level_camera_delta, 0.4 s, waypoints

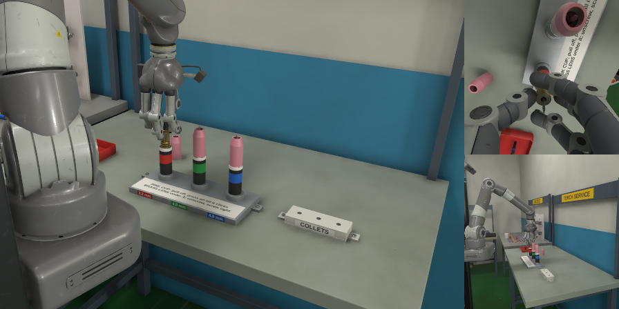R -153 416 1070, 0 100 0, -27 0 -96, 23, tips 0 -19 176, 30 -7 170, 0 28 179, -30 -5 170. Camera 570, 1 41 91, 100 -3 0

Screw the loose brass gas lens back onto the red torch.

R501444514500497500529t500483499i500536507m500511499r500536507
